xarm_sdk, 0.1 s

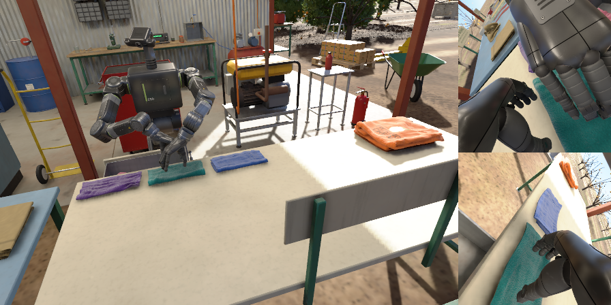R 555 16 867, 29 1 -96, 1 100 2, 73, tips 15 4 127, 21 92 126, 4 92 125, -12 91 122, -27 91 109. L 658 24 877, 14 -2 -99, 1 100 -2, 69, tips 15 -5 124, 21 -89 126, 4 -89 125, -13 -89 122, -27 -88 109. Base. Camera 1762 17 1516, -85 20 -48, 26 96 -6
right.set_servo_cartesian([554.8, 16.3, 867.2, 179.0, 16.7, 179.2])
right.set_gripper_position(643)
right.move_thumb(14.9, 4.2, 127.0)
right.move_index(21.2, 91.6, 125.7)
right.move_middle(4.1, 92.0, 125.4)
right.move_ring(-12.2, 91.4, 121.6)
right.move_little(-27.4, 90.9, 108.6)
left.set_servo_cartesian([658.2, 24.1, 877.4, -178.9, 8.0, 179.7])
left.set_gripper_position(611)
left.move_thumb(15.0, -4.6, 124.0)
left.move_index(21.1, -88.6, 125.5)
left.move_middle(4.0, -88.6, 125.3)
left.move_ring(-12.8, -89.1, 121.9)
left.move_little(-26.7, -88.4, 109.4)
base.move(0.0, 0.0, 0.0)

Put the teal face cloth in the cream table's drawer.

right.set_servo_cartesian([554.6, 19.0, 851.6, 179.0, 17.3, 179.2])
right.set_gripper_position(634)
right.move_thumb(14.6, 3.7, 124.2)
right.move_index(21.2, 90.1, 125.4)
right.move_middle(4.1, 88.5, 125.3)
right.move_ring(-12.2, 88.7, 121.6)
right.move_little(-27.4, 90.8, 108.7)
left.set_servo_cartesian([652.7, 20.9, 856.9, -178.9, 8.0, 179.7])
left.set_gripper_position(613)
left.move_thumb(15.1, -4.5, 124.0)
left.move_index(21.0, -88.8, 125.5)
left.move_ring(-12.8, -89.2, 121.9)
left.move_little(-27.1, -90.6, 108.6)
base.move(0.1, 0.0, 0.0)
